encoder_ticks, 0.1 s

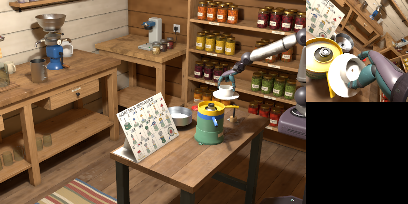R joints -42 8 -35 112 -3 24 12, 517 75 310, 0 -1 -100, 100 0 0, 84, tips 15 -2 125, 24 97 125, 6 98 126, -10 43 56, -22 41 51. Torso joints 684. Base. Camera -487 2166 1178, 56 -73 -39, -80 -60 0
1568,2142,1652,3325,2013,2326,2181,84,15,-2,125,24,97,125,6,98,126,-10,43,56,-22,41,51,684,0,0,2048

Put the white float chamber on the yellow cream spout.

1576,2197,1736,3245,2090,2350,2100,69,17,20,125,23,83,126,6,89,126,-11,44,55,-22,41,51,684,0,0,2048
